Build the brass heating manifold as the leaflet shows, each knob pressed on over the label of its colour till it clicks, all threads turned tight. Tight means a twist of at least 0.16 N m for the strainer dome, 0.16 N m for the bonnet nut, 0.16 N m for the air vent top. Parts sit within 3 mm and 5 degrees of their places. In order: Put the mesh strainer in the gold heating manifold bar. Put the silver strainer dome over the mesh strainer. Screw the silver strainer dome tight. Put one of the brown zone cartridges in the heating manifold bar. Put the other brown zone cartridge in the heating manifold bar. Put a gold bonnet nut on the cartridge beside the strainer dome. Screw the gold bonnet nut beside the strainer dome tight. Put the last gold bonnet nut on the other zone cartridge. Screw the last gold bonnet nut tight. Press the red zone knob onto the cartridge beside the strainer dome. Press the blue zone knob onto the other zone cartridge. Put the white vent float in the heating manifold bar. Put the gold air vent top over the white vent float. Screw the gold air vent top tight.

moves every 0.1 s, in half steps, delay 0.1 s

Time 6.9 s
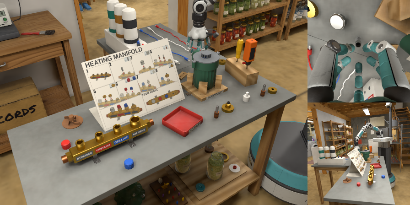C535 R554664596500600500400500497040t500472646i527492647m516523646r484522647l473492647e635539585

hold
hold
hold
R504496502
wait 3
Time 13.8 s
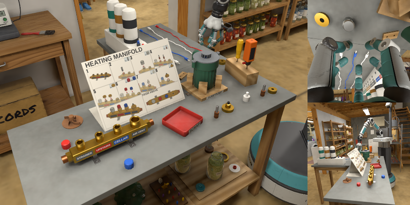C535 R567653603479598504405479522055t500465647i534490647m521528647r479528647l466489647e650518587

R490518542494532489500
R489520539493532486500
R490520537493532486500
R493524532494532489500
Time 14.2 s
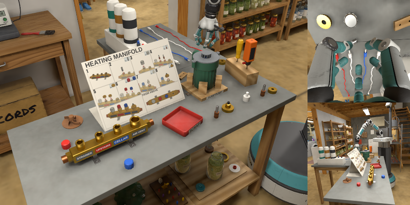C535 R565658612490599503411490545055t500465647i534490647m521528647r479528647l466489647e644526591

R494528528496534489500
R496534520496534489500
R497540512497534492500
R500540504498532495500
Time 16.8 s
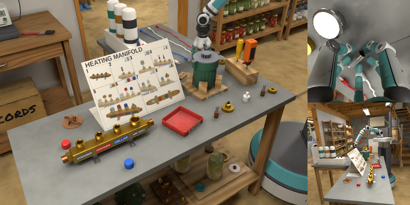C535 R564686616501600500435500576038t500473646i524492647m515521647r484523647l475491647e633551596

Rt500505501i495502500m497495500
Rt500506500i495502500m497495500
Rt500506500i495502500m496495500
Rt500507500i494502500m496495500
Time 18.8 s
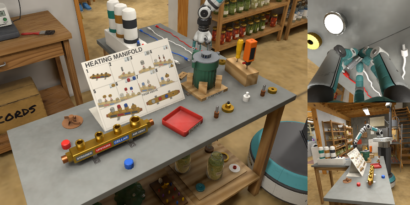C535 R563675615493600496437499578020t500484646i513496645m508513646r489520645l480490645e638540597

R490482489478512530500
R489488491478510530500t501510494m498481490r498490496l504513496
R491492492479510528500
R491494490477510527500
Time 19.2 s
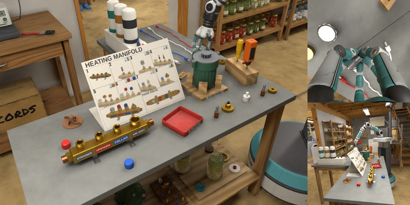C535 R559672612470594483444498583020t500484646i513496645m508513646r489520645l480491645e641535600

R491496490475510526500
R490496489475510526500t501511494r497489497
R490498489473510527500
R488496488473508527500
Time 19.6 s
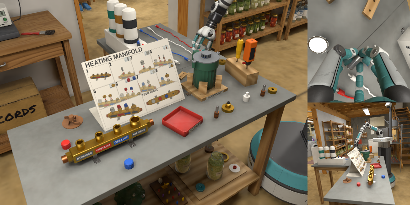C535 R557671609452582470451503587020t500484646i513496645m508513646r489520644l480491645e642537605

R490496489473508527500
R490496489471508527500t501511494i488503493r496488497
R489498491469506526500t501511494
R487500490470506524500t501511494
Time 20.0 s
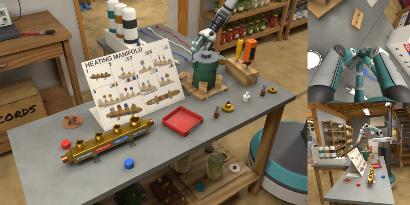C535 R553670607435564458455512588020t500484646i513496645m508513646r489520645l480491645e641544610

R488502488470506524500t501511494
R490504487470504524500t502511494
R492510488470502524500t502511494r496488496
R493518490476502520500t502511494
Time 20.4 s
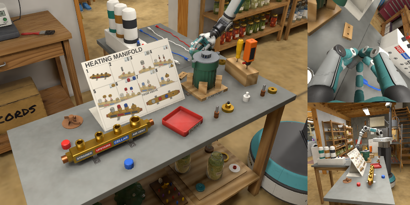C535 R550670604425541449455524586020t500484646i513496645m508513646r489520645l480491645e638556614

R496524494480502515500t502511494
R497524497487500510500t502511494
R501526498495500507500t502511494
R503526499498500504500t502511494
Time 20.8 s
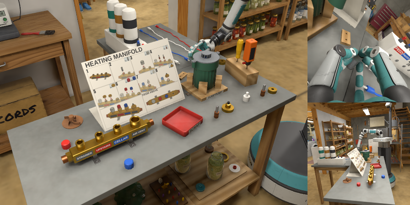C535 R549675603421527445452530583020t500484646i513496645m508513646r489520645l480491645e637567616

R503526499498500504500t502511494
R502516501t502511494
Rt502511494
Rt502511494i489504493
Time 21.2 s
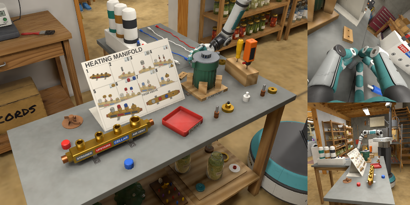C535 R549680603420524445452529583020t500484646i513496645m508513646r489520645l480491645e637572616

Rt502511494
Rt502509495i490503494m497484491r497490497l504510497
Rt501504498i496501498m499493497r499496499l502504499
Rt500499500i500499500m501500500r499500500l499500500
Ri501500500m501500500r499500500
Rt500499500i501500500m501500500r499501500
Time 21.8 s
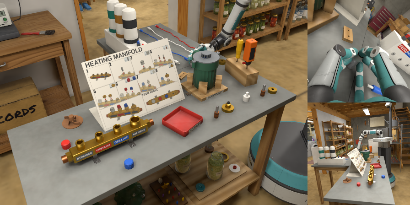C535 R549680603420525445452529583023t500483646i514496646m508515647r488521645l479489645e637572616

Ri501500500m501500500l499501500
Rt500498500i502499500m502501500r498502500l497500500
Rt500493499i506498500m505505499r495504500l493500500
Rt500492500i508497500m506506499r493505501l491501501
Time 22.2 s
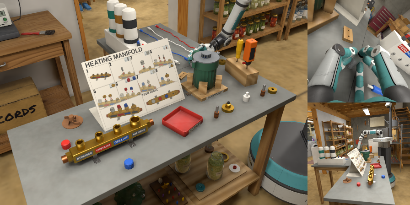C535 R549680603420525445452529583027t500480646i516495646m510516647r487523645l477489645e637572616

Rt500495501i508497501m505505500r492506502l490501502
Rt500498501r492505502l490501502
Rr493504502l491501502
Rr493504501l492501501
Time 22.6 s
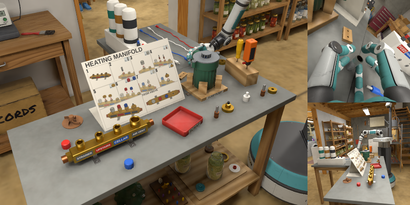C535 R548679602420525445452529583040t500475647i523493646m515521646r481526646l470489646e637571616

Rl493501501
R504502500
Rr496502500l494502500
R505504502
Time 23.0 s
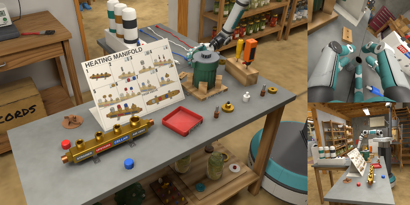C535 R548679602420525445452529583042t500475647i524492646m515521646r479528647l467490647e637571616

R505504502r498501500l496501500
R506502501
Rr499500501l497501501
hold
Rr500499500l498501501
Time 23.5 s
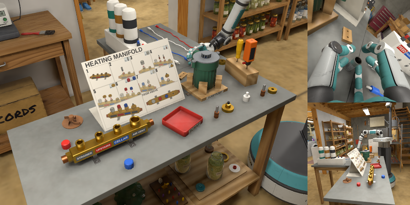C535 R549679603420525445452529583042t500475647i524492646m515521647r478528647l467490647e637571616

hold
Rr501499499l499501500
hold
Rr500499500l500501500
Rr500499500
Rr500499500l500501500
R510496507500502500500l500501499
R519492513503502499500r500499500
R524486515505502498500
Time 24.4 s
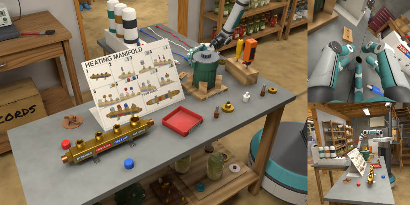C535 R550679603420526446453529583040t500475647i524492646m515521647r480526647l468491647e637569617

R527486514505502498500r501499500l502499500
R524480515506502496500r502499500
R520474513507502494500r502498500l503500500
R515448511512502488500r502498500l503501500
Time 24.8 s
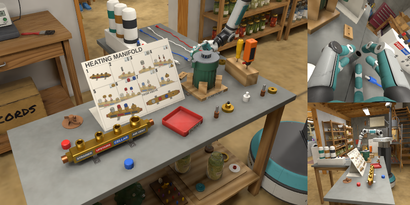C535 R555675607420530448455527585039t500475647i524492646m515521647r481525647l470490646e640561619

R514426508515500480500r502498500l503501500
R508426501519498476500r502498500l503501500
R503446499521498472500t500498500i502499500m501501500r501499500l501500500
R497464497521498472500t500497500i503499500m502502500
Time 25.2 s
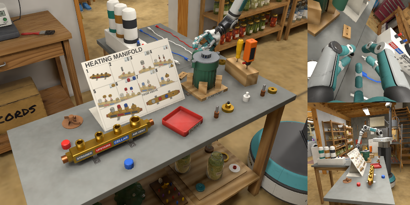C535 R557663608426548453459523588037t500475647i524492647m515521647r483523647l473491646e645540613

R494474493523496473500
R492482492523496473500m501501500
R491486492521496472500
R491490492522494470500
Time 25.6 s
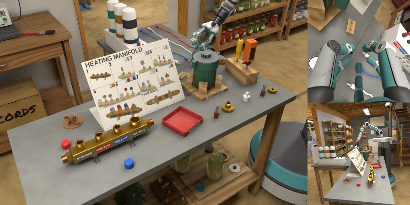C535 R556659607439569461461516591040t500472647i526491647m516523647r484523647l473491646e646531605

R491492492524494471500
R488494493523494473500
R489494491521494472500
R491498492521494472500
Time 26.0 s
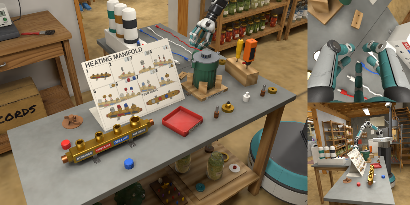C535 R554658606457585471459510591040t500472647i526491647m516523647r484523647l473491646e645529599

R491500492521496472500
R491502492521496472500
R490502493522494470500
R492508494522494470500
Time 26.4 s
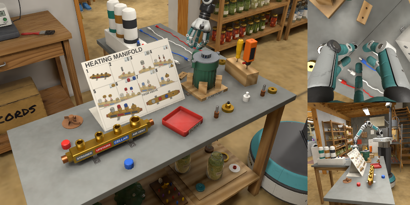C535 R551658604477596484457505590040t500472647i526491647m516523647r484523647l473491646e640533593

R493512495521496472500
R497520497519498476500
R500524500515500480500
R502518501509500489500
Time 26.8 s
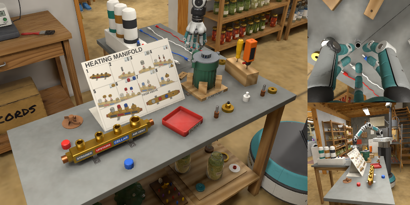C535 R550662603496600498455500589040t500472647i526491647m516523647r484523647l473491646e634542588

hold
hold
R503514499498512499500
R501532498498522499500
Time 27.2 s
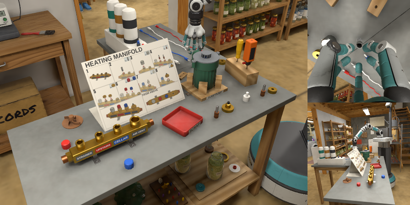C535 R550664603500600501456499590040t500472647i526491647m516523647r484523647l473491646e633544588

R501546498498526499500
R500548500500524500500
R500548500500516500500
R500542500499508502500
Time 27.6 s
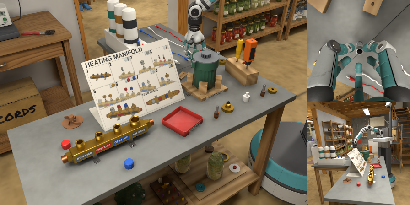C535 R550674603501600500473500596040t500472647i526491647m516523647r484523647l473491646e630552588

R502524501
hold
hold
hold
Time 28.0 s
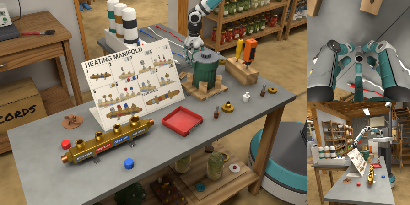C535 R550679603500600500475500597040t500472647i526491647m516523647r484523647l473491646e630554589

Rt500502500i498501500m499499500r501499500l501500500
Rt500506500i495502500m497496500r503496500l504501500
hold
Rt500506500i495501500m497496500r503496500l504502500
Rt500506500i495501500m497496500r503496500l505502500
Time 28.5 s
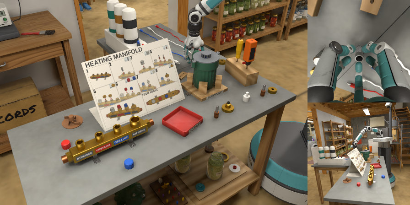C535 R550679603500600500475500597032t500477647i522493647m514519647r486520647l476492646e630554589

Rt500506500i495501500m497496500r503496500
Rt500506500i495502500m497496500r503496500l505501500
Rt500506500i495502500m497496500r503495500l505501500
Rt500506500i495502500m497496500r503495500l505501500
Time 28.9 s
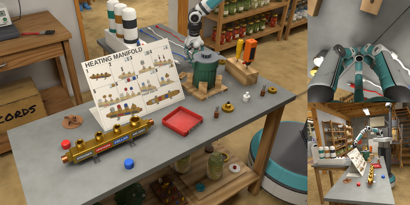C535 R550679603500600500475500597020t500484647i517494647m511515647r489516647l481494647e630554589

Rt500501500i495502500m499499500r503495500l505502500
Rt500500499i499500499r500500499l505502500
Rl505502500
Rt500507497i493502496m496494496r505493496l505502497
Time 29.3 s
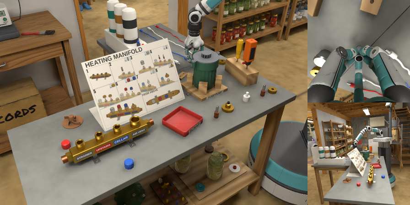C535 R550679603500600500475500597019t500485648i515495648m511515648r489514648l485495647e630554589

Rt500513494i485505492m491487492r510486492l512504492
Rt500517491i478507487m486481487r514481487l519506487
Rt500517490i477508486m486480486r515480485l520506486
Rm486481486
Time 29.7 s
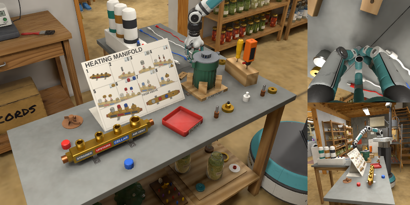C535 R550679603500600500475500597015t500487647i514495647m510513647r490513647l486496646e630554589

hold
Ri479507486r515481486
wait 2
R502466501501492503500
R502432501500484504500
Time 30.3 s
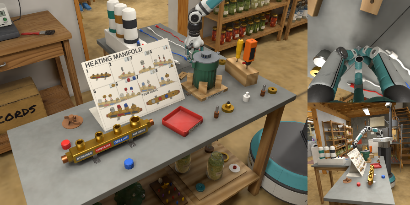C535 R550678603500600500474500597015t500487647i514496647m510513647r490513647l487495646e631552588

R502404501500480504500
R504396502502478505500
R502392501502476505500
R504392502502476505500
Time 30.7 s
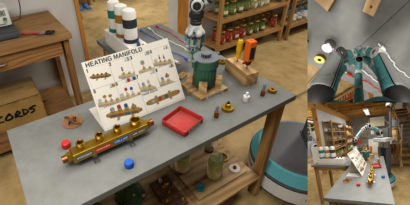C535 R550658603496600501459498591015t500487647i514496647m510513647r490513647l487495646e637536587

R504390502502476505500
R504390502504476506500
R505392498504474506500
R510396491504472506500
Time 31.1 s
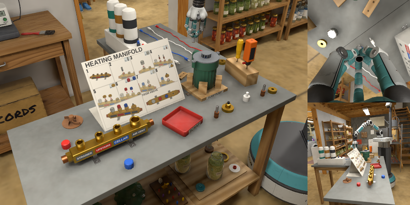C535 R550635603491600502444493582015t500487647i514496647m510513647r490513647l487495646e646523585

R525414474504470506500t500516491i479508486r516482486l520507486
R542436455504468506500
R558470438504468506500
R567498427502470505500
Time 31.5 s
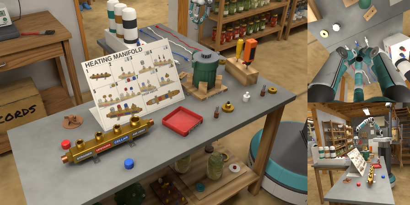C535 R556618596485599502427487567015t500487647i514496647m510513647r490513647l487496646e658510580

R570516421502472505500
R568522421502474505500
R566524420501474503500
R562524418501472503500
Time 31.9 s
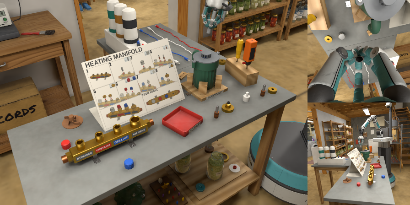C535 R570622578481598501415483550015t500487647i514496647m510513647r490513647l487496646e668503574

R557524416501472503500
R554524412499472502500
R547524409500474500500
R543524407500474500500
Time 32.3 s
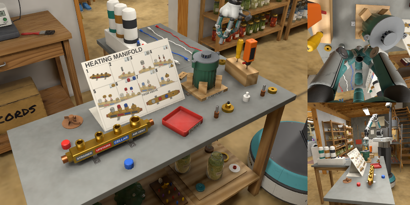C535 R582628559479598498407481531015t500487647i514496647m510513647r490513647l487496646e672500568

R537524405499472502500
R536524404498472505500
R530522402498472510500
R526522402497474512500
